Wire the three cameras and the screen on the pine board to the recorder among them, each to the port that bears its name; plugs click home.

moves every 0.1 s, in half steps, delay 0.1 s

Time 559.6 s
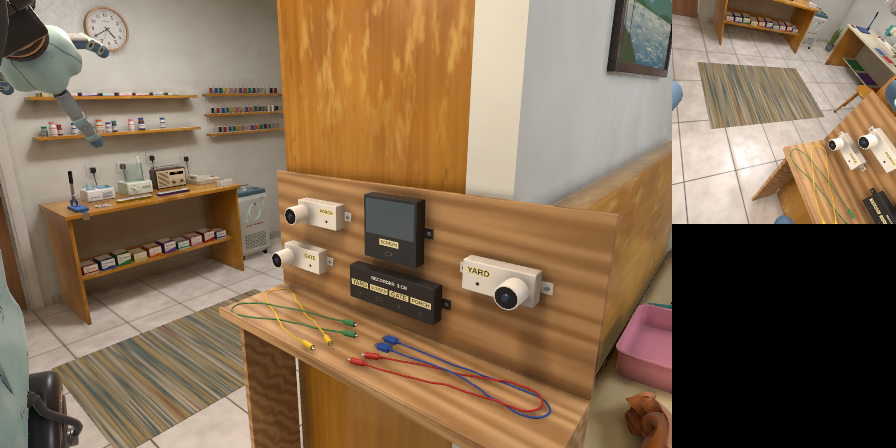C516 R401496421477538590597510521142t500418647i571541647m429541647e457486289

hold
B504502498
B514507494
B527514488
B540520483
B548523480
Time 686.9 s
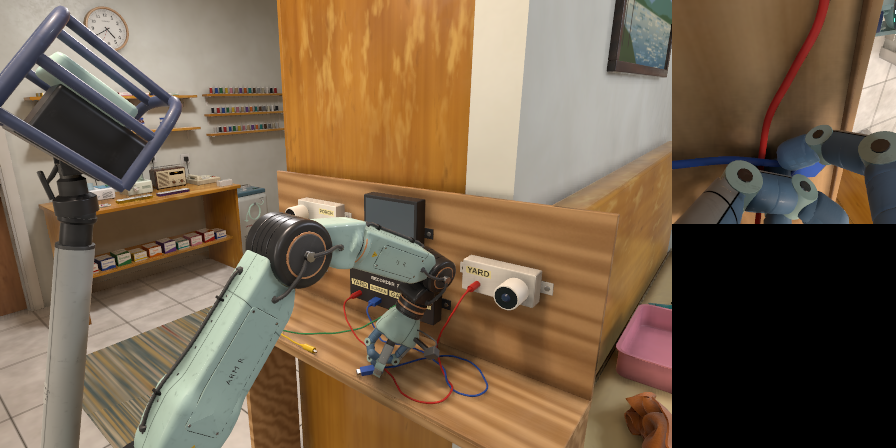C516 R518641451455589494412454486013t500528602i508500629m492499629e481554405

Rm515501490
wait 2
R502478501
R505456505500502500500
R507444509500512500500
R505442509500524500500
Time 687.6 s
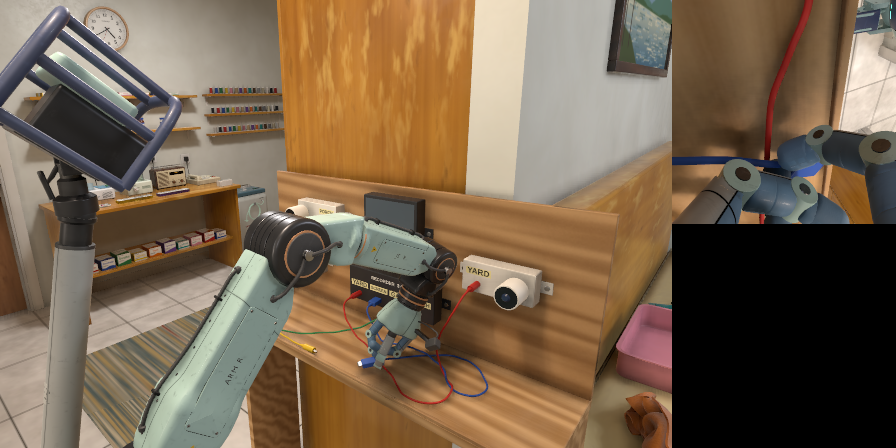C516 R519635451455589494412455488013t500528601i508500629m492499629e481554405

R501448510502532499500
R499458513502536499500
R499464513502538501500
R497468513502538501500
R496468514502538501500
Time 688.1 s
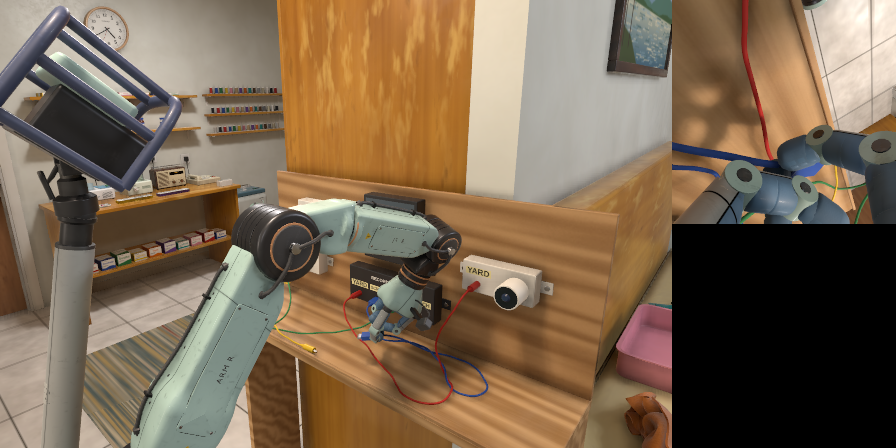C516 R519623455456589510412455516013t500528601i508500629m492499629e477550400

R496470514502538501500
R496474514502538499500
R496474514502538499500
R494476514502538501500
R494476514502538501500
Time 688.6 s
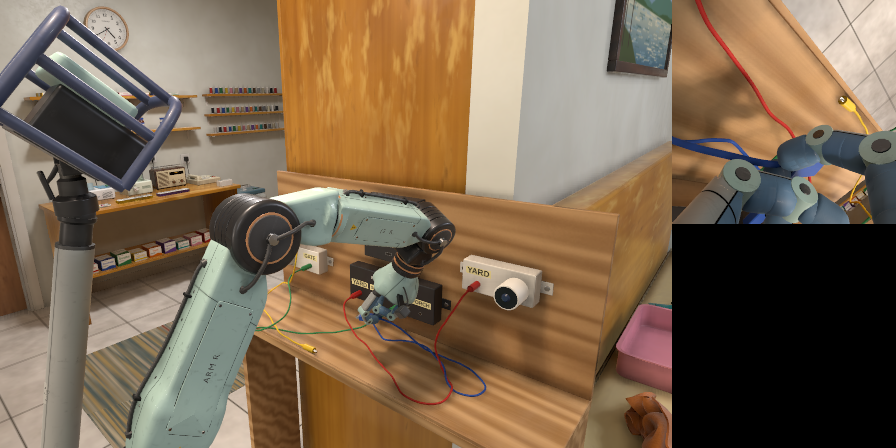C516 R518615459462589526423454545013t500528601i508500629m492499629e471545395

R494478514502538499500
R494478514502538499500
R494480514502538499500
R496480516502538501500
R494480516502538501500
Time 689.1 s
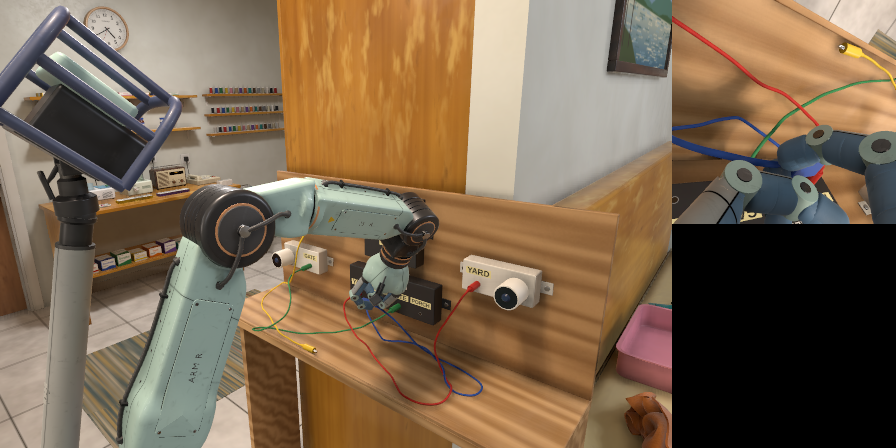C516 R517609464474588539444453568013t500528601i508500629m492499629e463540390

R494482516502538499500
R494484514502538499500
R494482514502538499500
R494484516501538502500
R494484516502538501500
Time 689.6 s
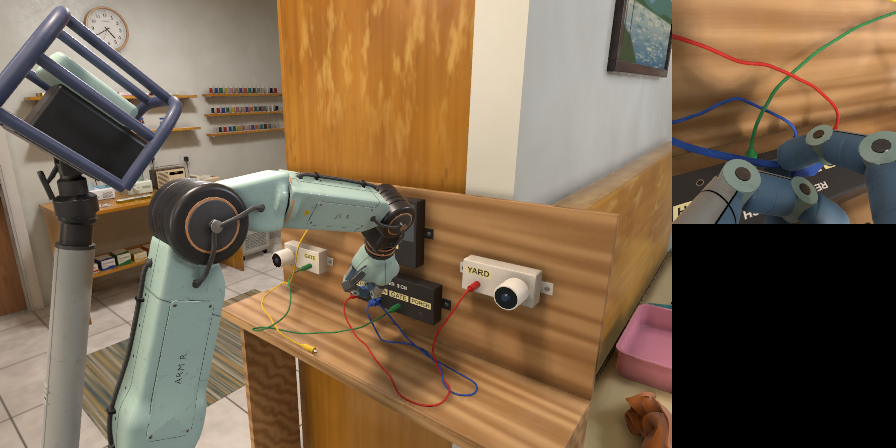C516 R516604468490588547471452583013t500528601i508500629m492499629e455537385

R496486516502540499500
R496486516502538499500
R494486516502538499500
R496486516502538499500
R497486518502538501500
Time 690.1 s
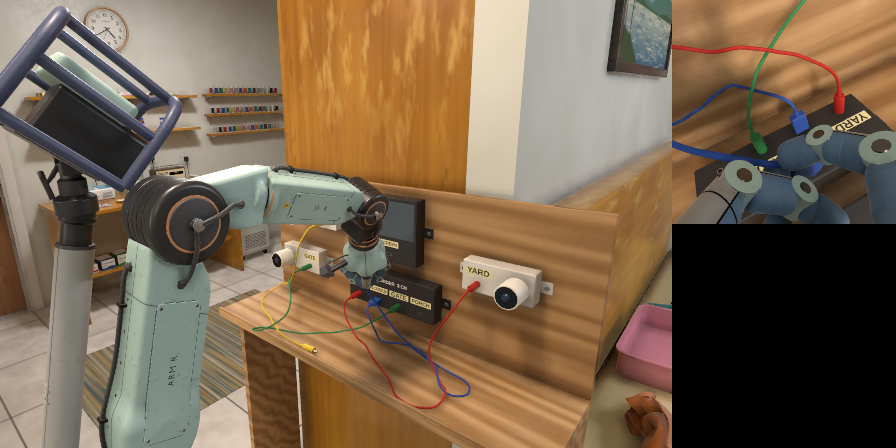C516 R515601473508587549502451587013t500528601i508500629m492499629e450535381

R499488517502540501500
R499490517502540499500
R499490517502538499500
R499490519502538501500
R501490518502538501500
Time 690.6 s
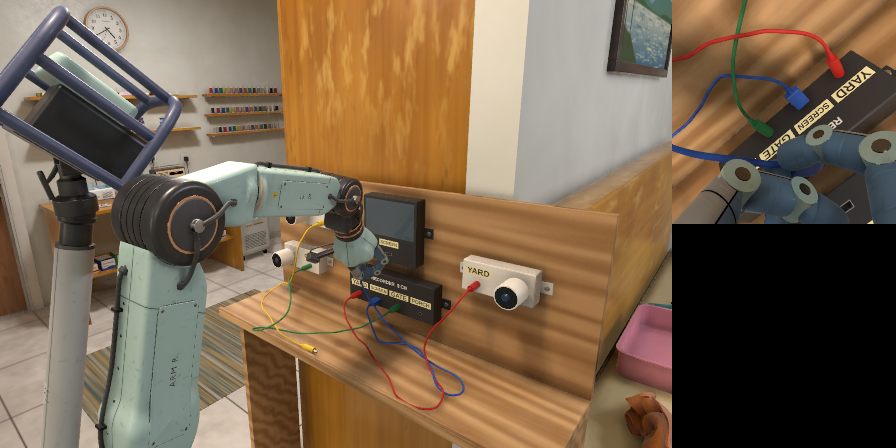C516 R515598478525586545533449579013t500528601i508500629m492499629e449535379

R503492518502538499500
R505494519502536499500
R510494520502528501500
R511496518501520502500
R507498510500510500500
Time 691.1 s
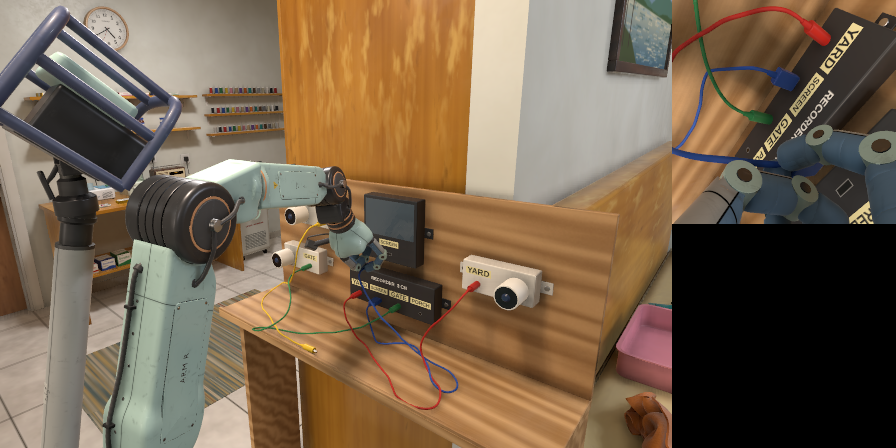C516 R517596483537585537555448565013t500528601i508500629m492499629e451536382

hold
R500500500
hold
hold
R504492501
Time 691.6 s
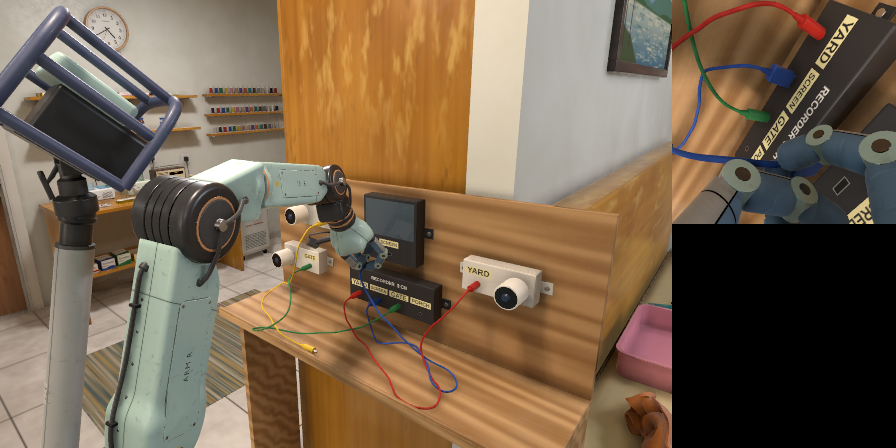C516 R517596484538585536557448564013t500528601i508500629m492499629e452536384

R509482504502500499500
R512478505504498501500
R511480503
R511490503
R511498503
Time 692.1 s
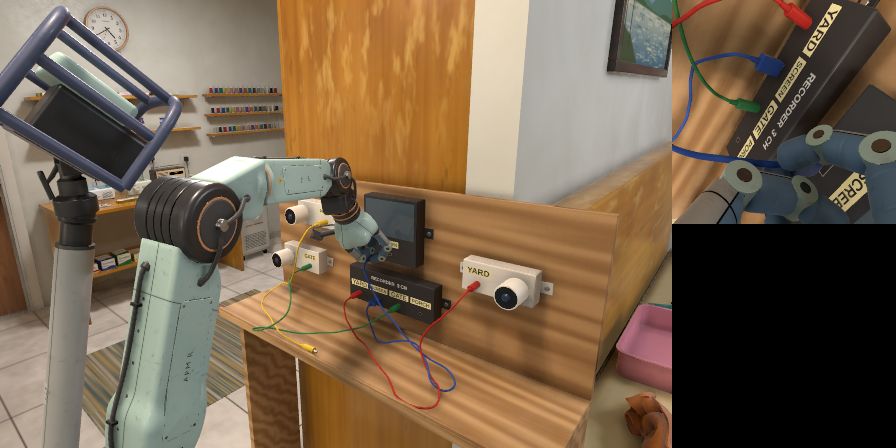C516 R520591484537585538557447563013t500528601i508500629m492499629e453536385

R511502503
R509504502
R509504502
R509504504
R508502506
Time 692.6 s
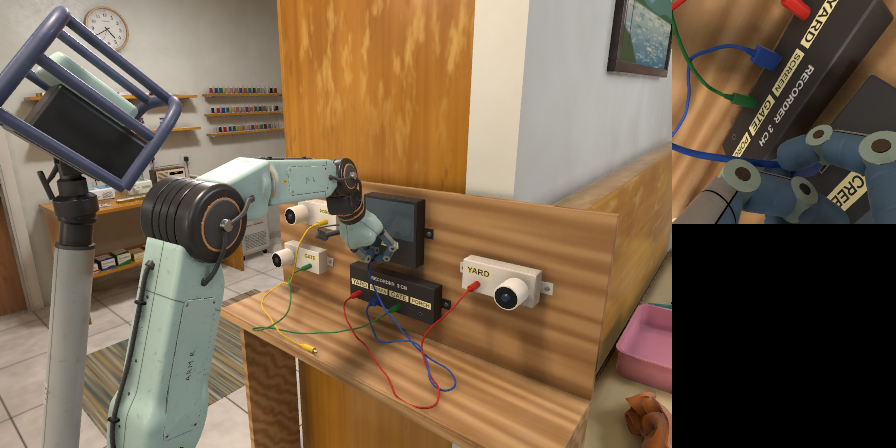C516 R523592485537585538557447563013t500528601i508500629m492499629e454537387

R507500509
R510500512
R513500515
R516502518
R518504520
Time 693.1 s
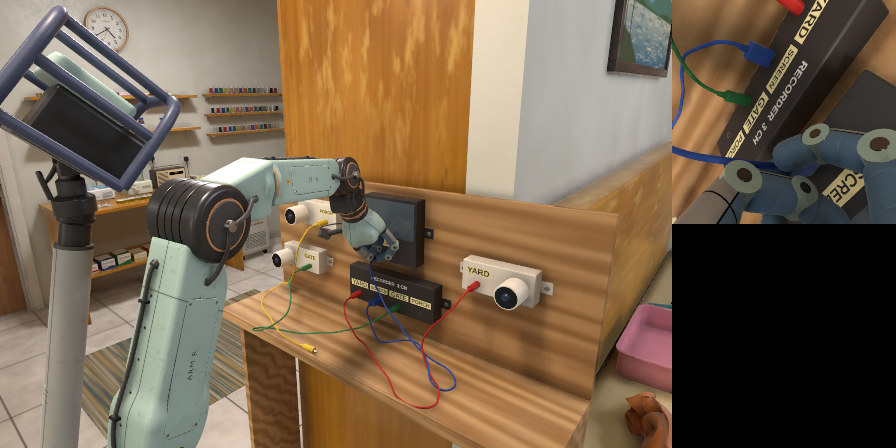C516 R524591487537585538557447563014t500528601i508497627m492496626e455538389

R521504521t500500501
R521506523
R518506520
hold
hold
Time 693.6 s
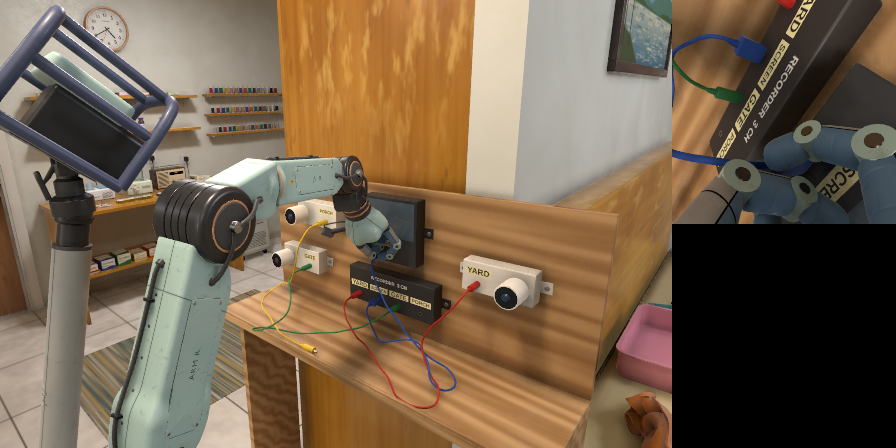C516 R526591488538584538556447563019t500528602i508491624m492491624e457539391

hold
R506506507
R498506499
R492506494
R492504492
R492504494
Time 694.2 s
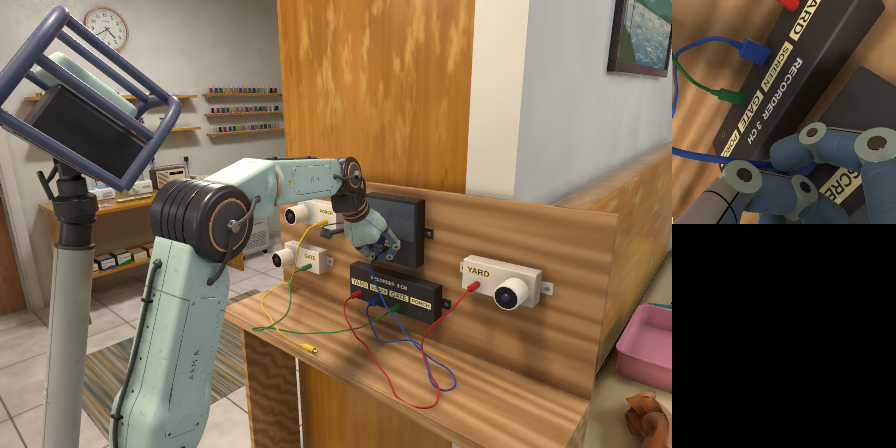C516 R525591487538584538556446563015t500529602i508496627m492496627e455538389

R494502493i485499489m516501490
hold
hold
hold
Rt500500499i512507504m487507506
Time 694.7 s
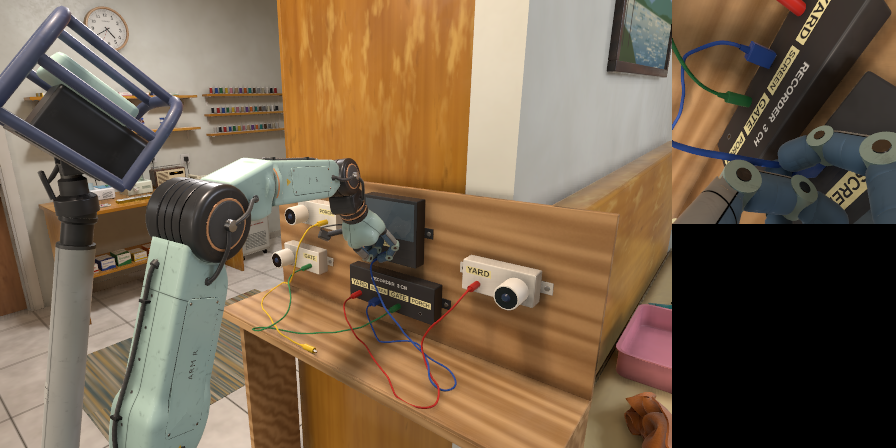C516 R524592486537585538557447563013t500528602i508501629m492500629e455538388

Ri516511510m484511510
R498498499i515513510m485513510
Ri517512508m485515508
Ri508505504m486519506
Rt500500501i503500502m487513505
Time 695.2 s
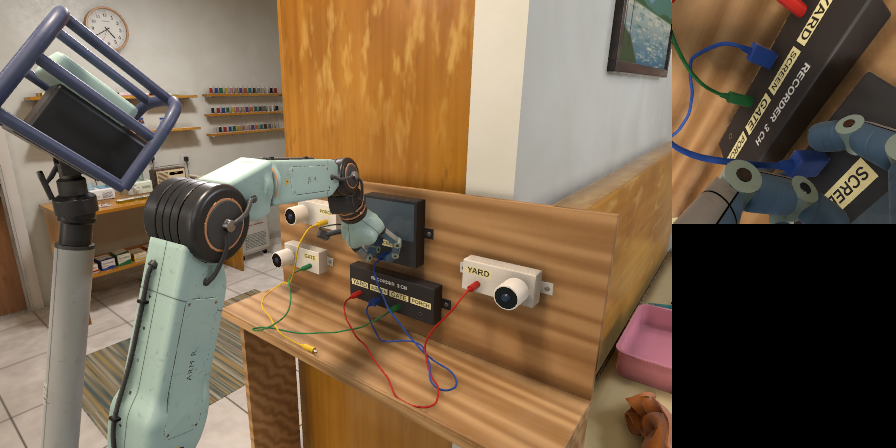C516 R523592486537585538557447563041t500529601i526514639m476514639e454537388

Ri497498504m500500504
Ri495498504m506493504
Ri495499504m507492504
Ri497500503m506495502
Rm504497501
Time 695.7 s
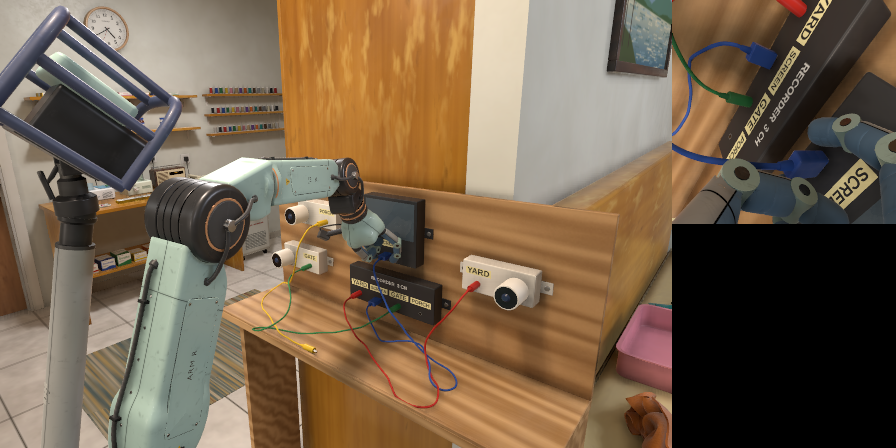C516 R524592486537585538557447563042t500529602i524513645m473515646e455537388

hold
R497498497t500489512i509505496m493504496
R480490487t500463527i505503486m496502486
R460484476t500455528
R437500470502500499500i498499491m502499491
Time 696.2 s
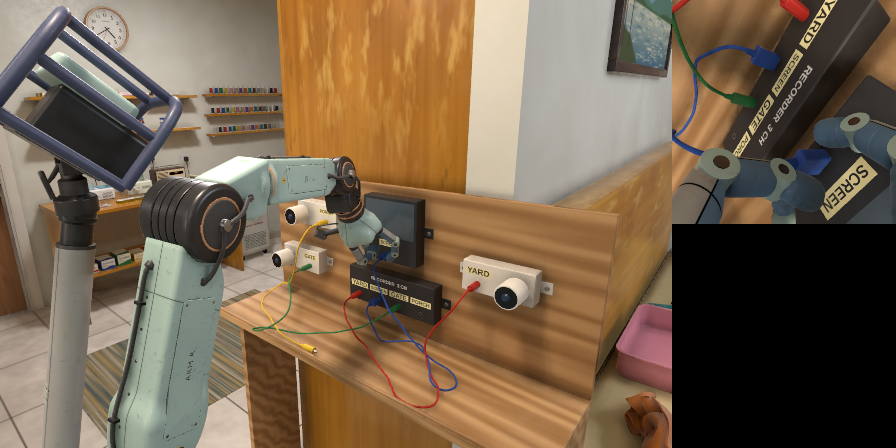C516 R521590484537585538556447563030t500508621i527516638m473515638e454537386

R423526470i493496497m507496497
R418548475502500499500i489494500m511494500
R422562481t500499500i497498499m503499499
R427568485502502501500t500505497i496498496m504498496
R428574489t500500501i496498500m504498500
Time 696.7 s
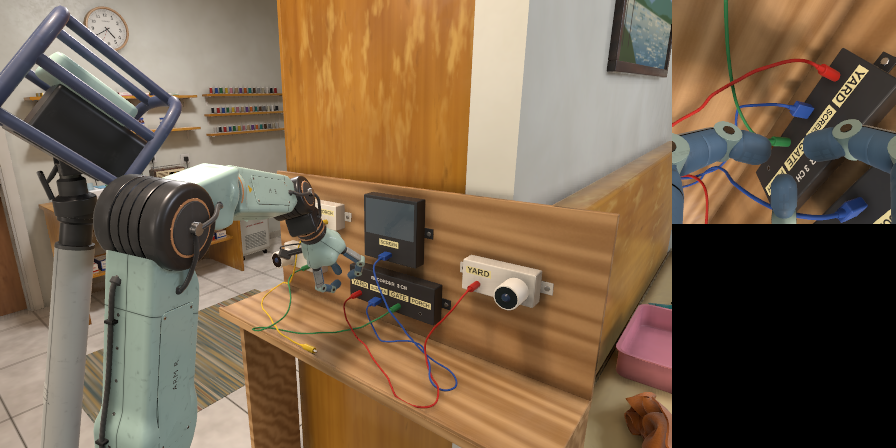C516 R500601478539583539556445562026t500482632i520511632m481511633e448534372

R433576490t500503498i491495496m509495496
R435580491502500499500t500509494i483490490m517490490
R440580494t500517488i478487481m522487481
R447576496502502501500t500495503i504502504m496502504
R460566499
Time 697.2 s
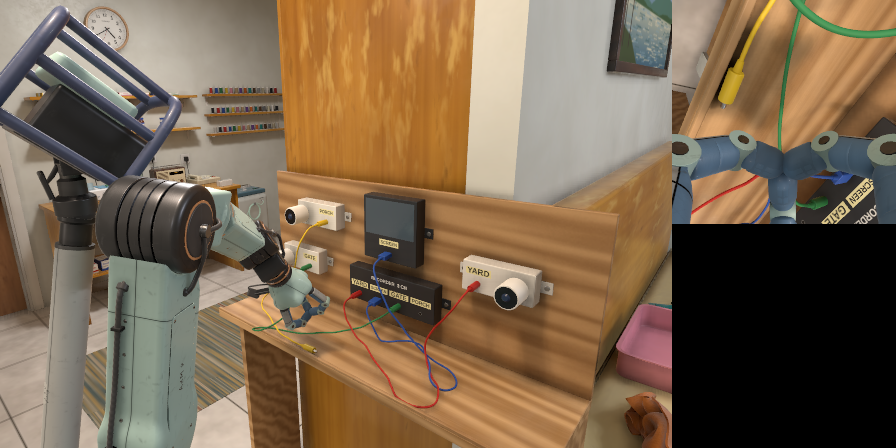C516 R483622475540582541556443560000t500492626i507504625m493504625e449534370

R474552497502500501500
R487530497t500496502
hold
hold
hold
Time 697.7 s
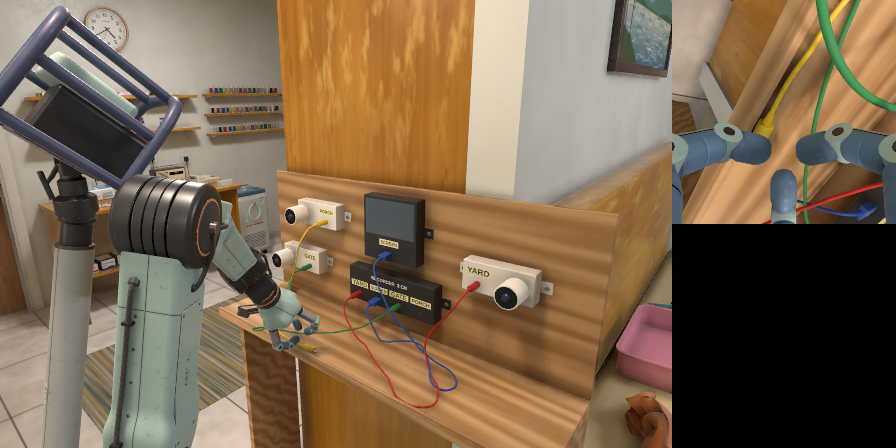C516 R478631475539582542557443559019t500482632i515509632m485508632e450534374

hold
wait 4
Rt500511507
Rt500516501
Rt500522491
Rt500524483
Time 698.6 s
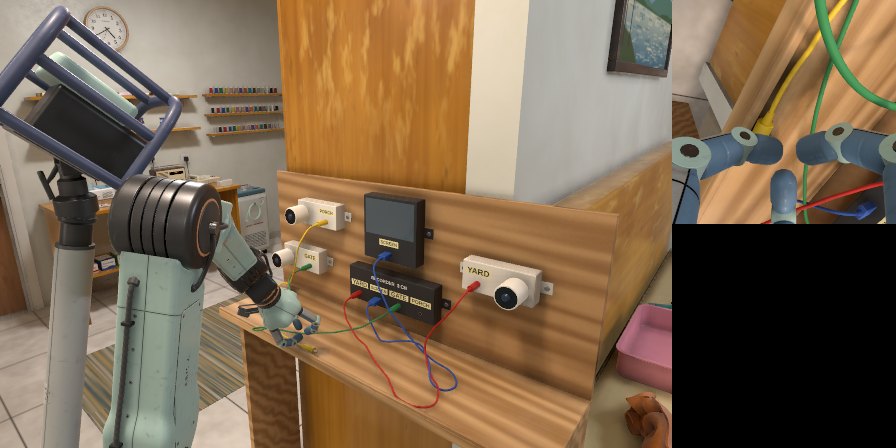C516 R478631475539582542557443559011t500494636i515509632m485508632e450534374

Rt500523481
Rt500520480
Rt500516481
hold
hold
